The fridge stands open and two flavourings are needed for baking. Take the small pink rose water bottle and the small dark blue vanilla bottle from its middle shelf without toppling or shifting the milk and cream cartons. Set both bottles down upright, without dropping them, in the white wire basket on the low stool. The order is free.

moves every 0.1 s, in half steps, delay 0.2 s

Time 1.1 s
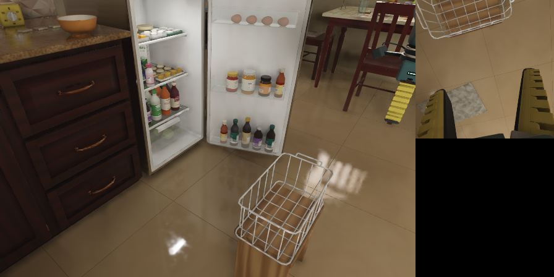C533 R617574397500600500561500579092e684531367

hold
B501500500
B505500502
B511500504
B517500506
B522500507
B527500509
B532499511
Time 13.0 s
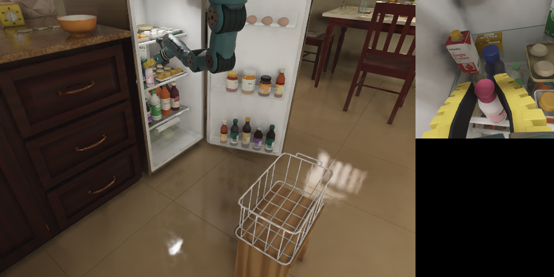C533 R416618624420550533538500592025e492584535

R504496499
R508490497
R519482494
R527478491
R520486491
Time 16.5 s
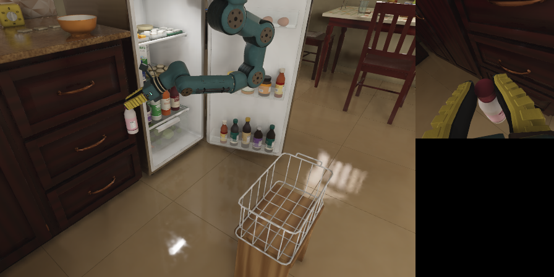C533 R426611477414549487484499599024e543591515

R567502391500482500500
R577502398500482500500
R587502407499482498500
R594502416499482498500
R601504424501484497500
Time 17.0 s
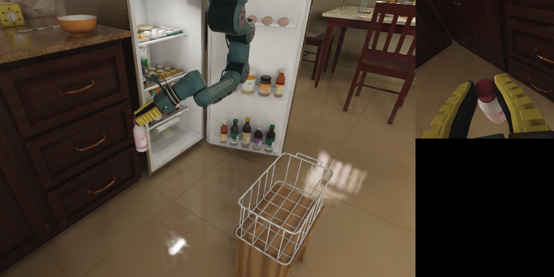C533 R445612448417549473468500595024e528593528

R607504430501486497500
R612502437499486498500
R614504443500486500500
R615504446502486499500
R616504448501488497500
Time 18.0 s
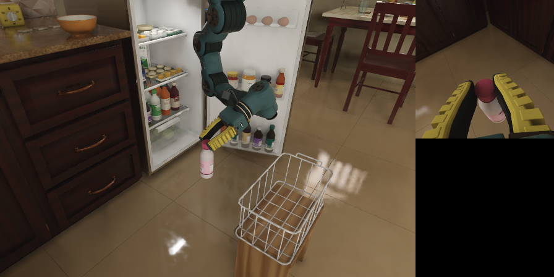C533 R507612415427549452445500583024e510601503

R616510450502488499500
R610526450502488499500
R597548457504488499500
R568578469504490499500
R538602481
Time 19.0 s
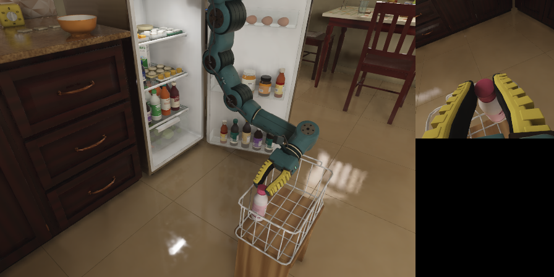C533 R543647400435549442434500575024e530605484

R496570501
R498548501
R498530501
R500514500
hold
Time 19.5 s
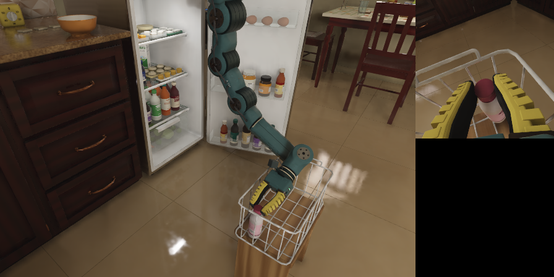C533 R543664400435549443434500575024e534606481

hold
hold
R496508501501500497526
hold
hold
R498500501500500500500
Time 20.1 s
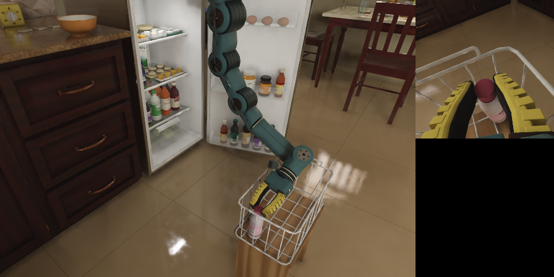C533 R543665400435550443434500575032e534607481

hold
hold
hold
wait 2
R506476504
R511448507
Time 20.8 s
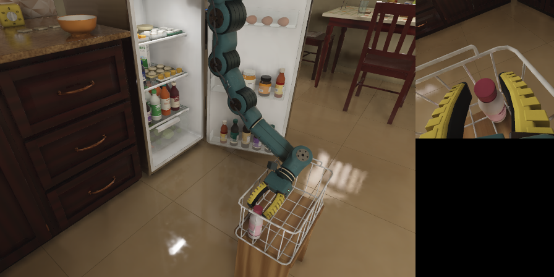C533 R542665400435550443434500575045e533607482

R511422507
R506402504
R501386504
R497376503
R483376506
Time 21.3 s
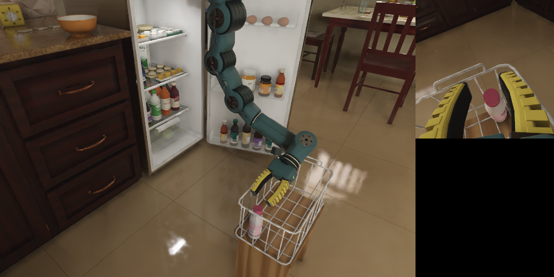C533 R544646401436551443434500575045e529605486

R465382510499504503500
R436402522499506503500
R409426531499508503500
R389458540497508505500
R379482543497510505500
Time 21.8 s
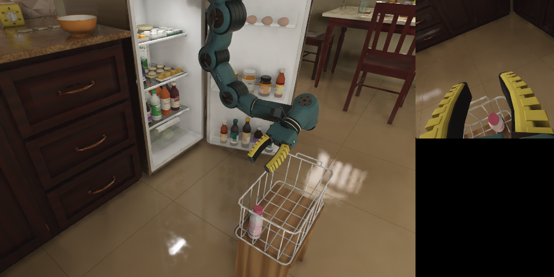C533 R531614406434551444436501576045e522602491

R377496543499510504500
R377500543499510504500
R377500543497508503500
R378502545497508503500
R379502547499510504500
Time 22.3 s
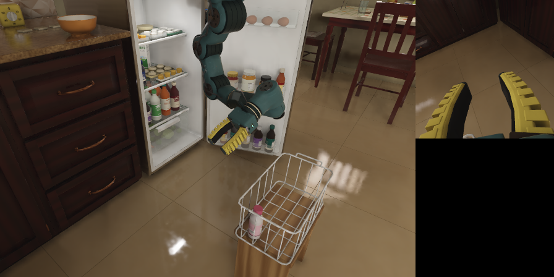C533 R502612416430549448441500581045e506601510

R379502549499510504500
R383502554497510503500
R386502562497512503500
R390502569499514504500
R394502574499514504500
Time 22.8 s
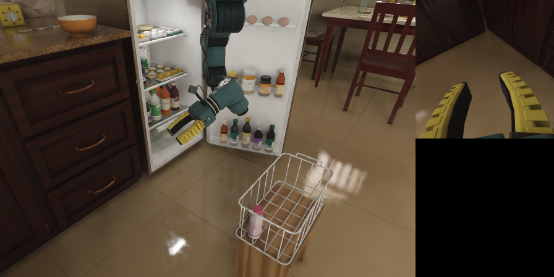C533 R470612429425547454448500585045e513595530

R399502583497514505500
R406502591497516503500
R416504600499520503500
R424504608499520504505
R435504615499522504500
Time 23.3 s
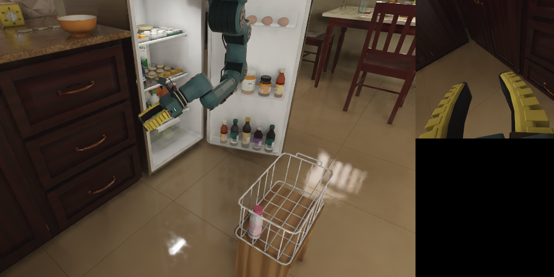C533 R442612451418544463459501591045e537593529

R448504621499524503500
R460504625501524502500
R470504630501524504500
R481504633501526504500
R493504635501526502500
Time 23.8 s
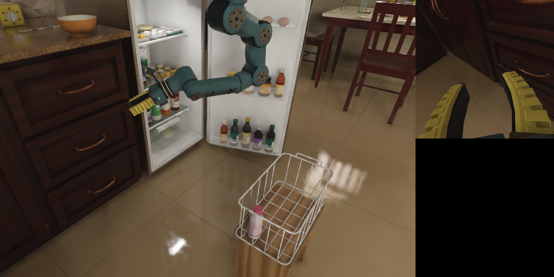C533 R428612482412542479477500597051e552591511

R504504636501526502500
R509504634501526502500
R514504635500526500500
R516504634500524500500
R518504633501524502500
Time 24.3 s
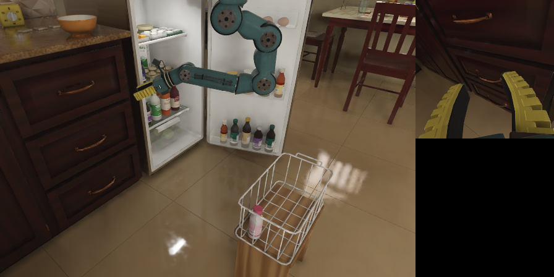C533 R428613517408540499499500600051e549592487

R518506633501524502500
R519504631500526500500
R519504631500526500500
R519504631500524500500
R517504631502524499500
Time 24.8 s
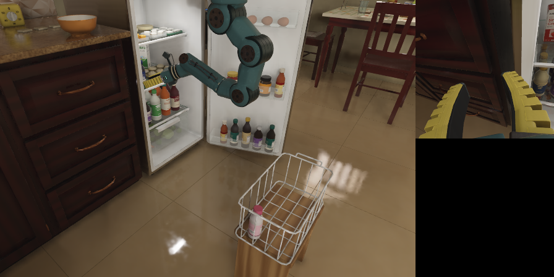C533 R432613553409538519521500598051e529599483

R516502630503524501500
R514504628501524502500
R506504625500524500500
R495504622500522500500
R480506615500520500500
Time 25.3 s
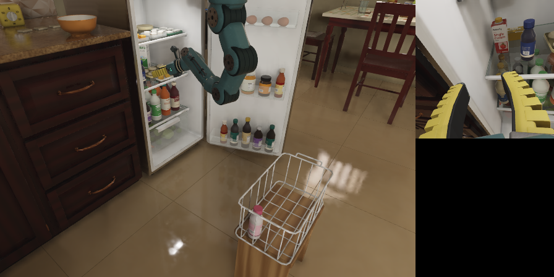C533 R436614588415536537540500592051e514603499

R464506607500516500500
R450506591500512500500
R441506575500510500500
R445506550
R456506532
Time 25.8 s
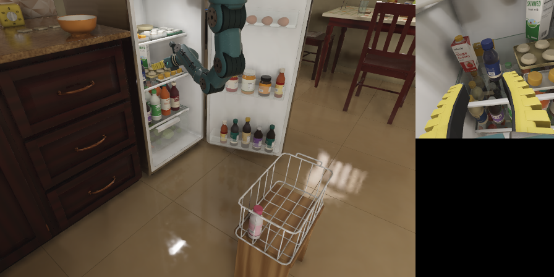C533 R428615617420535549552500585051e501599520

R475506513
hold
R499502496
hold
R494500502
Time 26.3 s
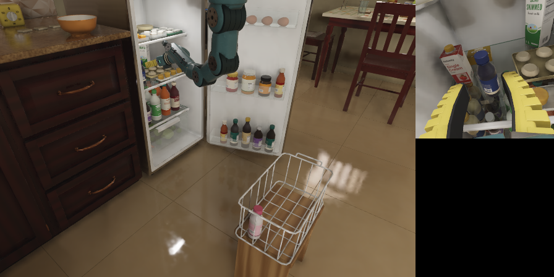C533 R421616623421536550554500584051e497597525

R477502512
R458502525
R446498533
R444500534499500498500
R450502532
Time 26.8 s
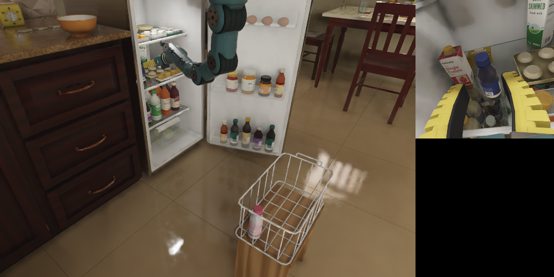C533 R414616627421536550554500584051e492594530

R453500529
R460500524
R467500522500500500460
R479500513500500500460
R491500505499500498460
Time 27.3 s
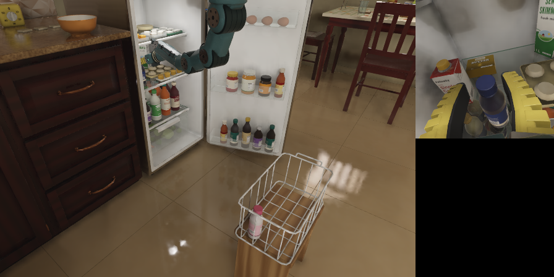C533 R402617635421536550554500584051e482585540

R498502501499500498461
hold
hold
R501500497
R503496497
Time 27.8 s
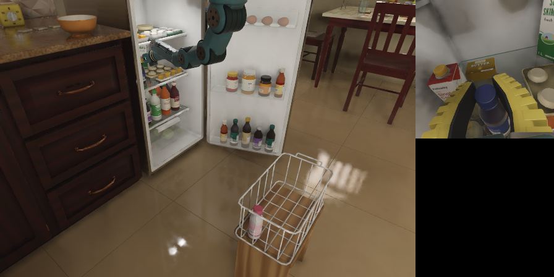C533 R400616636421537550553500585025e481584541

R507490496
R518488490
R525486485
R519494487
hold
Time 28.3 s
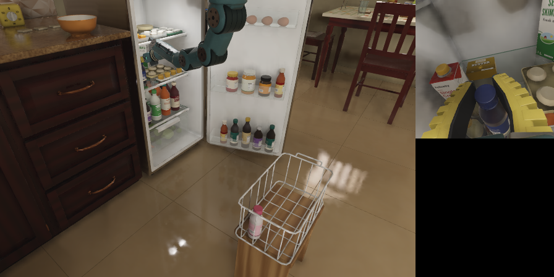C533 R403615634422537550554500584025e484587538

hold
hold
hold
hold
R523496486
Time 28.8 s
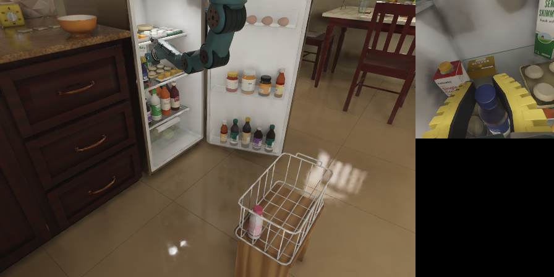C533 R404615633421537550553500585025e485587537

R549494471
R576498451
R590496442
R597492431
R596492423501498502500
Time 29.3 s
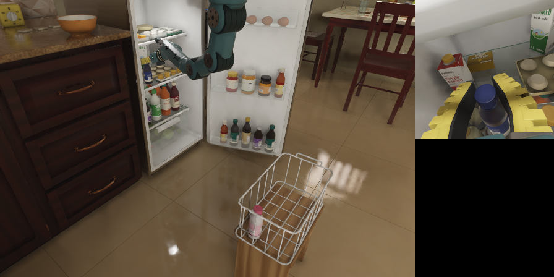C533 R416614626422537550554500584025e496596526

R588494409501494502500
R573494397501490502500
R552494385500486500500
R531496378500482500500
R506498373501480502500
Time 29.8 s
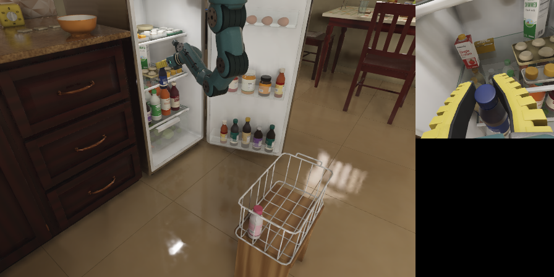C533 R440612601420537547550500586025e513602501

R486498372501478502500
R475498369500476500500
R469498371500474500500
R465500372498474501500
R465500372498474501500
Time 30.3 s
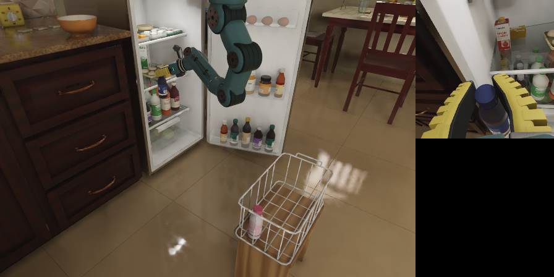C533 R439611567413537531534499594025e528600482

R467500372500476500500
R467500372500476500500
R467500372499476503500
R467498372499476503500
R467500372500474500500
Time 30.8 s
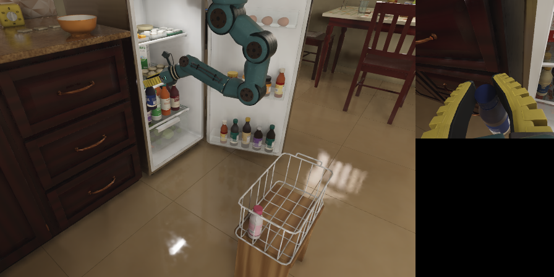C533 R430611533408537512512499599025e547594484

R469498371500474500500
R473498370498476501500
R481500367498476501500
R491500366500474500500
R501500367500472500500
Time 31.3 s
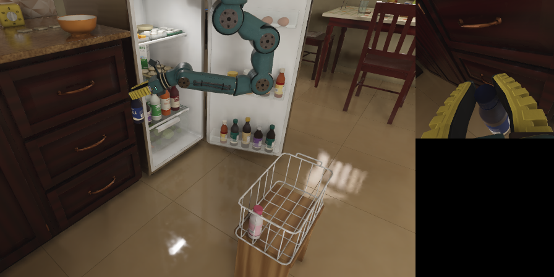C533 R422611498408537491491500600025e549594505

R515502370500472500500
R529500374498474501500
R545500377498474501500
R558502383500474500500
R572502393500474500500
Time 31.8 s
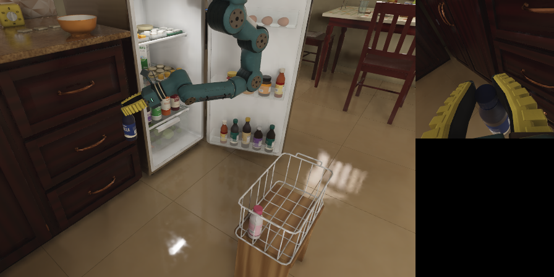C533 R426610463412536470468500595025e540597518

R585502402500476500500
R595502413499478498500
R602502421499478498500
R608504432500480500500
R612502439500484500500
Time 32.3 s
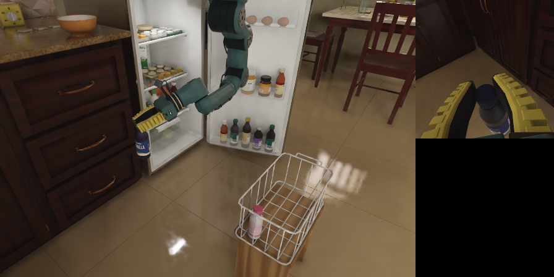C533 R448611436420537452449500586025e526598530

R617502446502484499500
R619502452502486499500
R621502457500486500500
R621502459499486498500
R621504459501488497500
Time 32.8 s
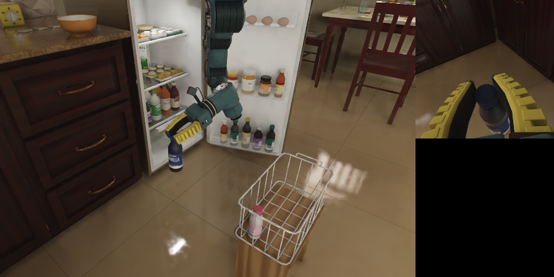C533 R480611422428536441436500577025e505600525

R623504458502488499500
R625502458502488499500
R623502458502488499500
R621502459502488499500
R623502458502486499500
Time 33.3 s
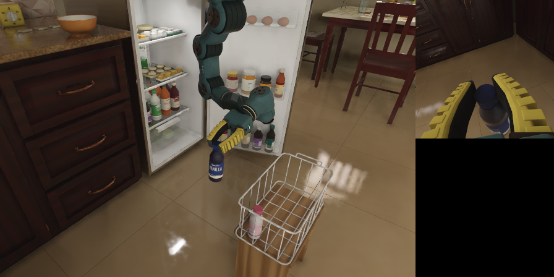C533 R514611411436536433428500569025e508606504

R623502458502486499500
R621508459502486499500
R616524461501488497500
R604544465501488497500
R576574474502492499500
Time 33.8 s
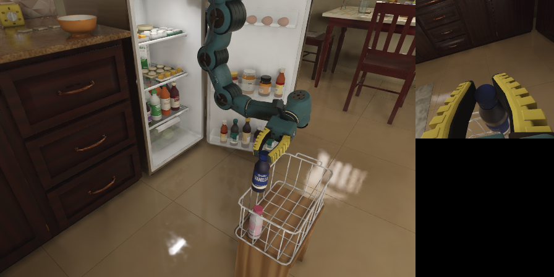C533 R547613400444536425420500560025e527606489

R545600485503494501500
R519614494
R503618497
R497616499
R496608499
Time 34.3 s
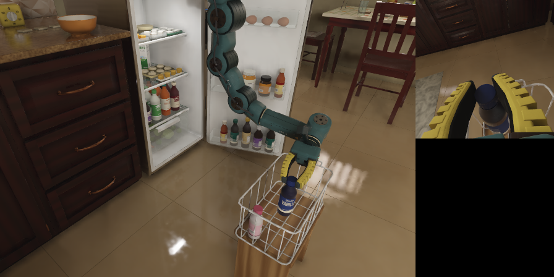C533 R562636395448536422417500556025e535607484

R496590501
R498570501
R499548498
R499530498
R498514501
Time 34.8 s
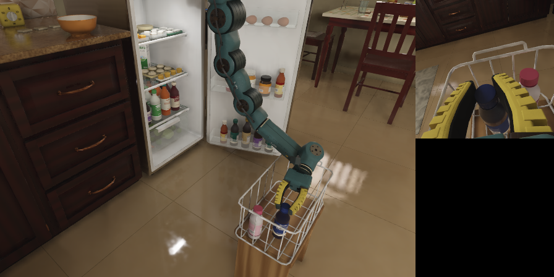C533 R562661395448536423417500556025e541607480

R499506503
hold
hold
R499506503502500499522
hold
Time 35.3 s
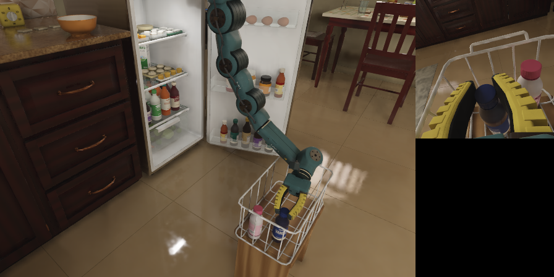C533 R562663395448536423417500556025e541606479

hold
hold
hold
hold
R501488504
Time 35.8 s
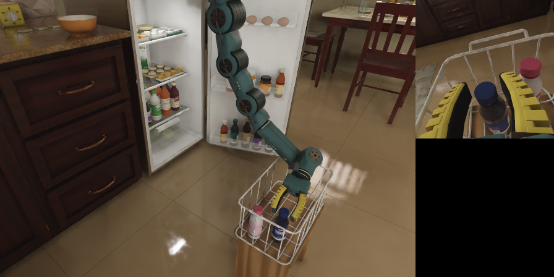C533 R562663395448537423417500555046e541606479

R504466507
R508444510e477512520
R508428510e475510521
R508414510e479504518
R507404508e484498514
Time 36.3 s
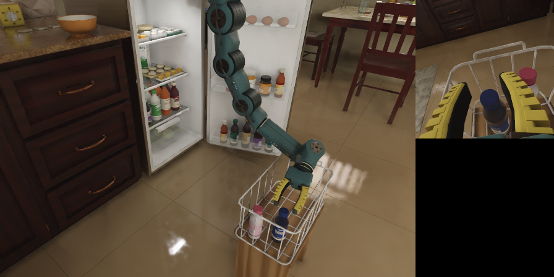C533 R563652397449537423417500555046e537608483

R504402507e491498510
R504406507
R504418507
R504436505
R503460501
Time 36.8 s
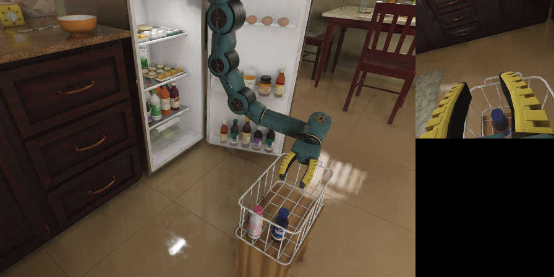C533 R564627399449538423417500555046e534608486

R500484500
hold
hold
hold
hold
